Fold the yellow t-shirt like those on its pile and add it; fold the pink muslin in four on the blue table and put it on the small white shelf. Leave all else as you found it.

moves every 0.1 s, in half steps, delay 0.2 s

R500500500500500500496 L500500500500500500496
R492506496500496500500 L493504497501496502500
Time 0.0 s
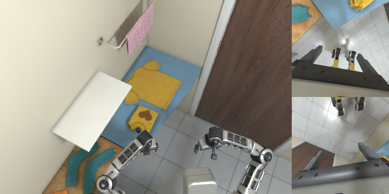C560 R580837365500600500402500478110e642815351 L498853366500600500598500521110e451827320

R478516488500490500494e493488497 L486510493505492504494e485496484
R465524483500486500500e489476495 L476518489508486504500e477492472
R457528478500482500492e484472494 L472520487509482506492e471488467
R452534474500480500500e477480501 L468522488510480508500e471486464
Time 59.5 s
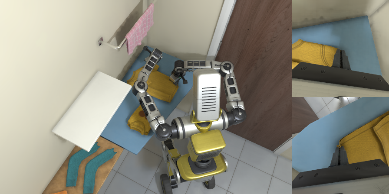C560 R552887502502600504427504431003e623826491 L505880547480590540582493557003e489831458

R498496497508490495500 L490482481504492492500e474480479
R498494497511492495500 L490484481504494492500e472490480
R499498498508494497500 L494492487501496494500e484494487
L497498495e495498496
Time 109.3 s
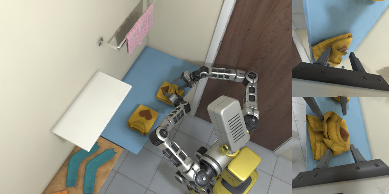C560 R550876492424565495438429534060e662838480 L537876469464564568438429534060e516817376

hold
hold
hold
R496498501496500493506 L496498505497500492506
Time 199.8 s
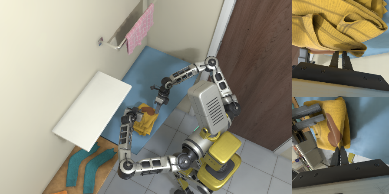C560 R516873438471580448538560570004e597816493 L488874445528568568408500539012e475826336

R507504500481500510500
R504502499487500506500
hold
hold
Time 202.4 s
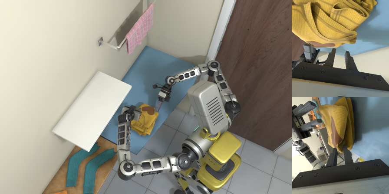C560 R516872441459550424524586544020e607839502 L485866444530567568409500540030e475826335

R506486532 L507484467503510498515
R501482538 L507490464503510498500
R493476540 L507496464502508499510
R483474543 L506500465500510500500
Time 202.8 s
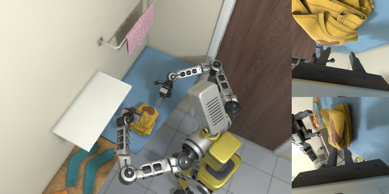C560 R518870447459550424524586544020e611839502 L487862437535565568411500547060e476828329

R473474539 L504500469500510500500e507506478
R468478535 L500502474500508500500e507504481
R469480530 L498502479e506504487
R480488518 L498502487499502498500
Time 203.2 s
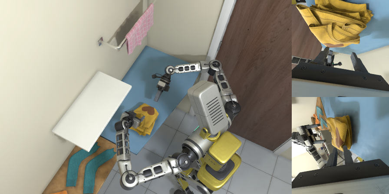C560 R513864456459550424524586544020e609838502 L488861430540564566415500552070e478830323

hold
hold
hold
L512502514498508501510
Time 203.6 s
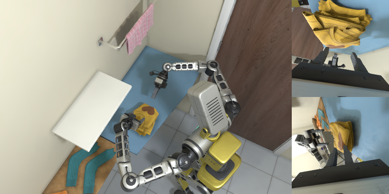C560 R510862459459550424524586544020e605837501 L487862427541564565416500554070e479831321

L523506528497516502515
L529512533494518506500
L530518531494514506500
L525524527493512504500
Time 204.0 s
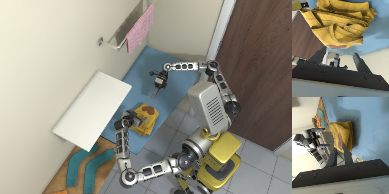C560 R510862459459550424524586544020e605837501 L491862431545566560420500560085e477830325

L519530521492510505500
L512532514494506506500
L504532507498500504500
L501530502498500501500
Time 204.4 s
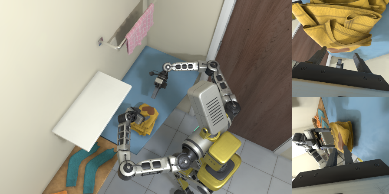C560 R510862459459550424524586544020e605837501 L495868436547571553425500566085e475827335

L500524500
L500516500e500498500
L499512498500498500500
L499506496500496500500
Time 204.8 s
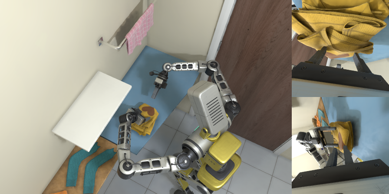C560 R510862459459550424524586544020e605837501 L496874437546572552425500567085e474829337

L497502492500492500500
L496502491500490500500
L498502489500490500500
L498502489498492501500
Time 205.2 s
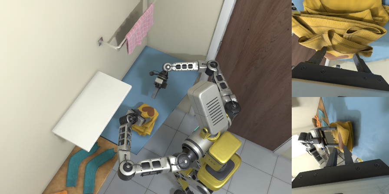C560 R510862459459550424524586544020e605837501 L495874436544572554423500563085e475828335

L498502489498492501500
L496502491500492500500
L495502489500490500500
L496502491500490500500
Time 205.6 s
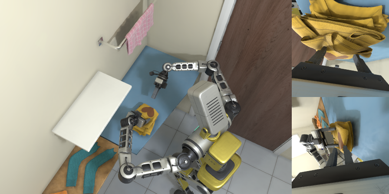C560 R510862459459550424524586544020e605837501 L495875434541572557419500558085e476828332

L496500491501490502500
L498500489499492503500
L496500491498492501500
L496502491500492500500
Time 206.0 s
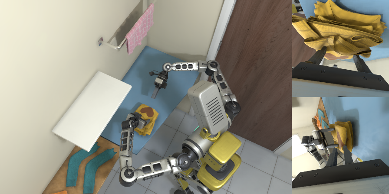C560 R510862459459550424524586544020e605837501 L494875432536572560415500552085e477829328

L496502491500490500500
L497500488500490500500
L498500489500492500500
hold
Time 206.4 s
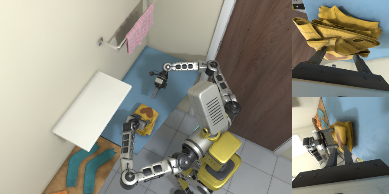C560 R510862459459550424524586544020e605837501 L493875430532572562411500546085e478830324

L499500498500498500500
hold
hold
L498502497498496501500
L496502493498492501500
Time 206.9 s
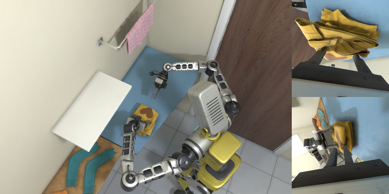C560 R510862459459550424524586544020e605837501 L493875429530572563410500543085e479830322

L493500493500490500500
L493500493500490500500
L495500492500492500500
L495500492500492500500
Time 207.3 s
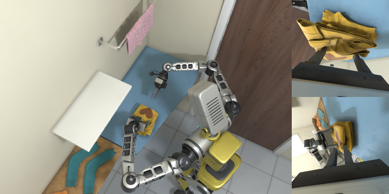C560 R510862459459550424524586544020e605837501 L492875428527572564408500539085e479831321

L497494495
L499486498
L499476498
L499468498
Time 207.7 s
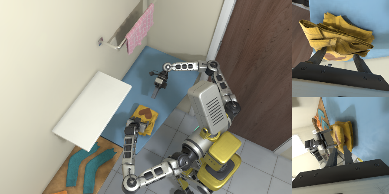C560 R510862459459550424524586544020e605837501 L491874426523572566406500534085e480832318

L499462498502498499500
L498458497503496498500e506492491
L496454493506492498500e510492486
L496450493508490497500
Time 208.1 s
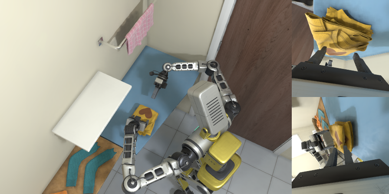C560 R510862459459550424524586544020e605837501 L491868426523571566406500533085e481831318

L493452490511490498500
L493460486512488497500
L496476491508492497500
hold
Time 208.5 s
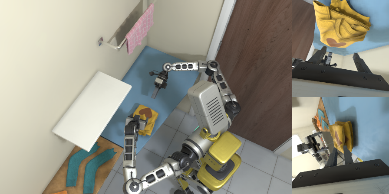C560 R510862459459550424524586544020e605837501 L490858424520567571404500527085e483831314

R498500501
hold
L499500498
R500492500e500486500 L500492500e502492499
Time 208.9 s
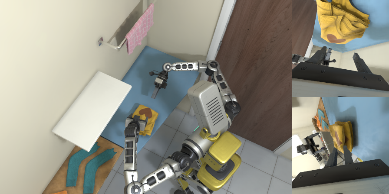C560 R510862459459550424524586544020e605837501 L489855423518564574403500523085e484832311

R500478500e500472500 L500478500e500478500
R500460500e500460500 L500462500e500462500
R502450499e500454500 L500450500e500456500
R500452500e500456500 L500450500e500458500
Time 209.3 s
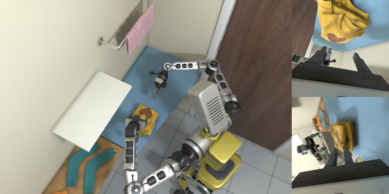C560 R510861459459550424524586544020e605834501 L489853423518564574403500524085e484830311

R500454500e500458500 L500454500e500458500
R500460500e500460500 L500460500e500460500
R500462500e500462500 L500462500e500462500
R500462500e500462500 L500462500e500462500
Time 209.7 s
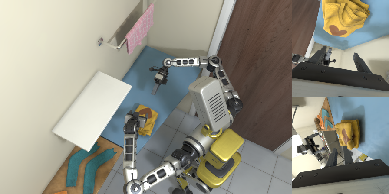C560 R510850459459550424524586544020e605825500 L489842423518564574403500524085e484821312

R500464500e500462500 L500464500e500462500
R500464500e500462500 L500464500e500462500
R500470500e501466502 L500470500e501464497
R500482500e501476502 L500482500e501474497
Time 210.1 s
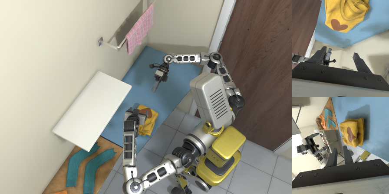C560 R510842459459550424524586544020e605816500 L489835423518564574403500524085e484812312

Re503490501 L500496500
hold
hold
R500498500
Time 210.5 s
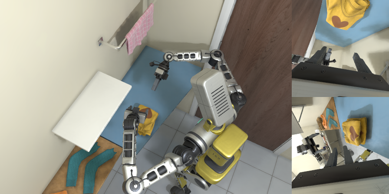C560 R510837459459550424524586544020e605811501 L489830423518564574403500523085e484807311

hold
R488502508499506503500 L504500507500502500500
R476504518501514504500 L513502516500504500500
R468506528501520504500 L517504522502504499500
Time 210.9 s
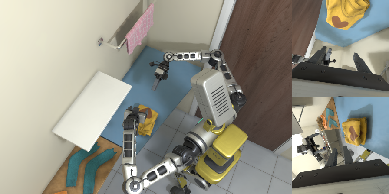C560 R510837459459550424524586544020e605811501 L489830423518564574403500524085e484807311

R465504530501522504500 L520504523501504497496
R465504530502522506500 L520502523501506497500
R466504532502522506500 L519500526501506497500
R466504536500522507500 L520502527502504496500
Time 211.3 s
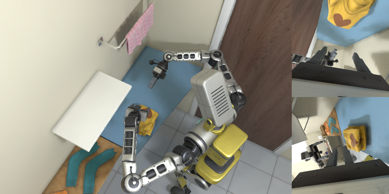C560 R504838464448549430527587541020e605812501 L493830427521564574404501526081e482805315

R466502539501524509500 L520502530504504495500
R466502539501524509500 L520500530505504497500
R469500540500524507504 L521498532504504495495
R470500541501524509500 L524498532506502494500e494482530
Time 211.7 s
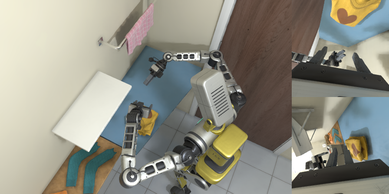C560 R496839471434546440529588537020e605813501 L497831433525562574405503530081e480802320

R470498546499524510500 L523498535507502493500
R471496548499524510500 L523496535507502493500
R471494548500524512500 L522496538506502491496
R474494548500526512500 L522494538508502490500
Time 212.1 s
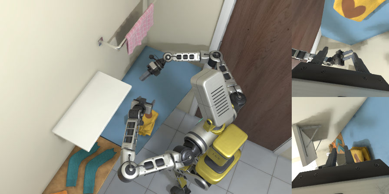C560 R490839480422542453529590532024e604814501 L502830440529558576405506532076e479798326

R478494550500526512500 L524494540510502489500
R479492552500524512500 L525494538510500489500
R482492553500524512500 L526494540510500489497
R484490551500524514500 L525494541510500489500
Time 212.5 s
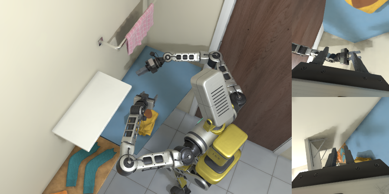C560 R484838491412535468527593527024e604815501 L507830448534552578407511534072e477798334

R485488553500524514504 L525492541510500486500
R487488554501524516500 L525490541512500485500
R491486552501524516500 L524492540512498485496
R495486554501524516500 L524490540512498485500
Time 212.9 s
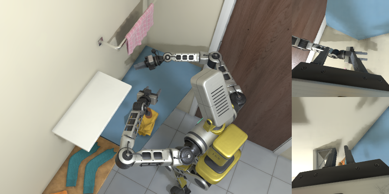C560 R481836501405527482523595523025e604817501 L511828456538545581408515535069e475798342

R496482553501522516500 L525490541511498483500
R498482552499522517500 L520488542512496482500
R501482549500520519500 L516484542514494481496
R503480548502520518500 L511482543516494480500
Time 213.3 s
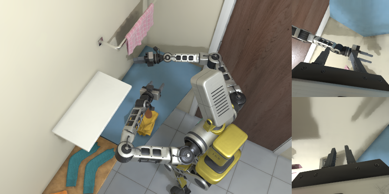C560 R479832513401514501514597520028e604819501 L517826466542532585410524536065e474800350

R506480549502520518504 L508480545516494480500
R507478543502520521500 L504478546516492477500
R510480541502518521500 L500476543516490477496
R515478541503518519500 L495474544518488476500
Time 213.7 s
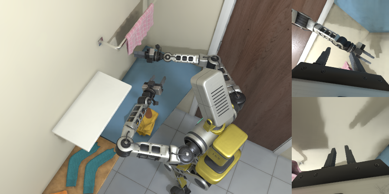C560 R480828524401501516504598520032e605825501 L520822475542516589412533535061e473805359

R516478540503518519500 L491472542518488476500
R517476537504516521500 L486474540520488475500
R520478535504514521500 L482472538520488475496
R521478532504514521500 L476472537521486474500
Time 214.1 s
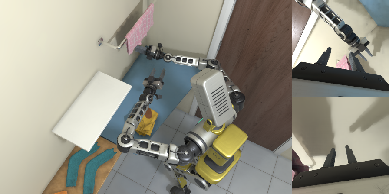C560 R482824533405486529493597521032e604834499 L519817485536498593417544533057e473813367

R523476528504514521500 L471472533521484474500
R523478523503512519500 L470478527520486475500
R523484523504510517500e480546470 L471478521519488478500
R522486519504510517506e494520487 L472480519517488479496
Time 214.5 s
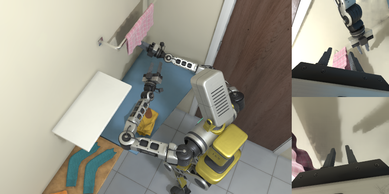C560 R487819540412471538480595526032e602847494 L515811493524478595423555532053e475824374

R524484518505510518500 L468480516520486480500
R527478516506510520500 L463480512523484477500
R529478515508508519500 L457482511524484475500
R528480513508508519500 L457484507526484474500
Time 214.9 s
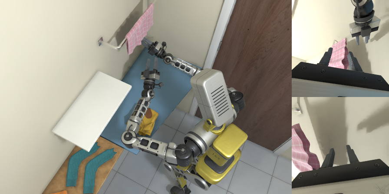C560 R492815544419460543470591530038e600852491 L508806497511462592429562534049e478834379

R530480514508508519500 L456486502527482475500
R528484510505508518500 L456488498526482478495
R529484507505506518500 L457490492525484479500
R527486504507506517500 L460494490524486482500
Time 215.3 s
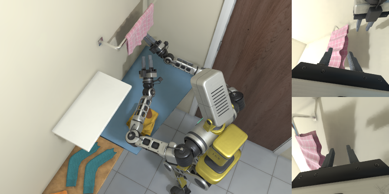C560 R498811547429446545460584537038e602851493 L499803499491445583437568538049e484844384

R519490504505504511500 L476496492517490489500
R506498501
hold
hold
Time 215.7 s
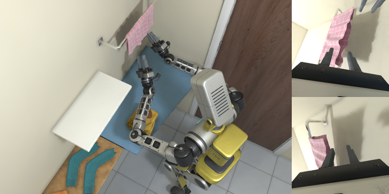C560 R503808548437437546452578542038e603851492 L491801497476435572441569543044e488848388

hold
L501500502e491480501
Le481458500
Le478448500
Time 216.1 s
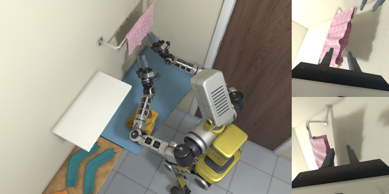C560 R503808548437437546452577542038e602851492 L491801497475435572441569543044e488849388

Le481448500
Le485446503
Le488444503
Le492446505
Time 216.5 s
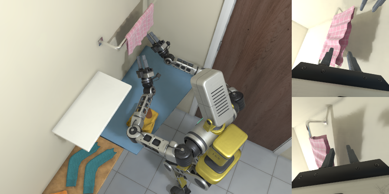C560 R503808548437437546452577542038e602851492 L491801497476435572441569543044e484839388

Le495460503
L500500500
hold
hold
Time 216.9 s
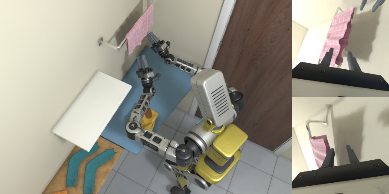C560 R503808548437437546452577542038e602851492 L491801497476435572441569543044e483828389

R506496501502500503500 L493498493504498495500
R510492501502498506500 L486498483509496492500
R513490501503498508500 L480498477512494490500
R514484503504498509508 L476494475515494486500
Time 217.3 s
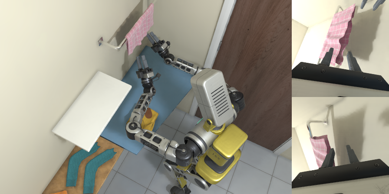C560 R504808548438436545451576542038e602851493 L490801496473434570442569543044e483828389

R515480505505498511500 L472490475518492483500
R514476503506498513500 L471488478518492483500
R512474504506498513500 L474486482518492483500e508506512
R512470504503498512500 L474486486519490485500e511502517
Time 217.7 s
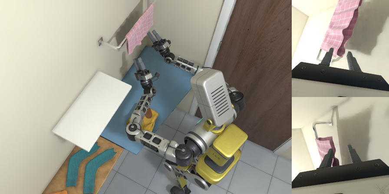C560 R507804549442430542445571543046e603850493 L485799491463430561447570548044e483832389

R511470505505498511500 L477478491514488493500
R508468504505500508500 L481474496510486501500
R504472502504500507500 L484470498508484504500
R504472502504500507500 L487470499506486506500
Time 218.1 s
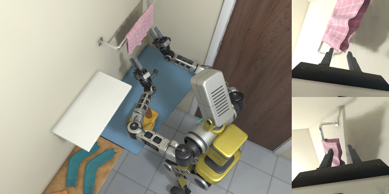C560 R509798550448424539438565545046e601847494 L480796488453427549449568553044e485832392

R503476501 L488472503505490504500
R502478499 L489478505
R503488501 L496488505500498500500
L498496501
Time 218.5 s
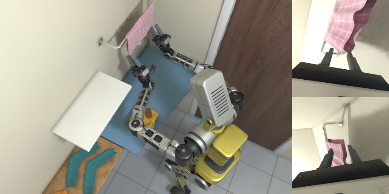C560 R510792550451421537436561547046e599844495 L476790489451423542442564551044e487831395

hold
hold
R503500501499496498500 L504504499499500498500
R504498502498492497500 L509506496498500497500
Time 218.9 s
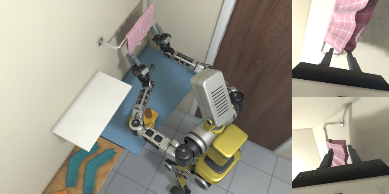C560 R510791550451421537436561547046e600843495 L476789489451423542442564550044e487830396

R506496501 L513506491496500498500
R506494498 L512506490496500498500
R503494498 L508502495498500497500
R503494501 L503498498498500497500
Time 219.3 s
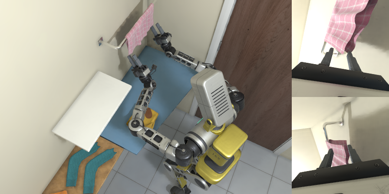C560 R511791550448422536436563544046e602843496 L478790488450425543443566549044e486830395

R502492499 L498492501
R502490499 L494486502
R502488499 L493482504
R500488500 L495482503
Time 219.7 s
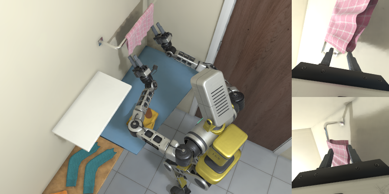C560 R511789550448422536436563544046e602843496 L478789487449426544444568548044e486831394

R500488500 L497480502
R500488500 L498480501
R500488500 L500480500
R500488500 L502482499
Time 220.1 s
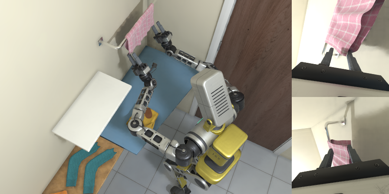C560 R512787550449422536436563544046e602842496 L478785488449426544444568548044e486829394

L502488499
Le499490503
R501500502
hold
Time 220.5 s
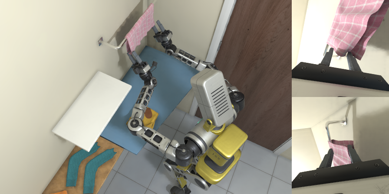C560 R512785550449422536436563544046e602841497 L478782488449426544444568548044e486827394

hold
hold
hold
hold
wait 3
